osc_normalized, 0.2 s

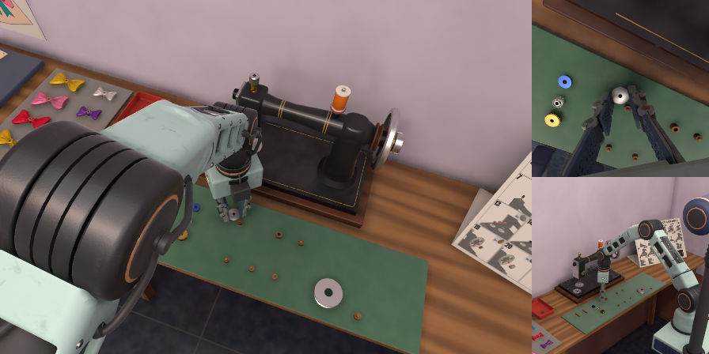R 594 -41 29, 0 0 -100, 63 -78 0, 26. Base. Camera 244 -183 750, 53 12 -84, 31 -95 6

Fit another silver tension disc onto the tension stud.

[0.000, -0.001, 0.011, 0.000, 0.000, 0.000, 1.00, 0.000, 0.000, 0.000]
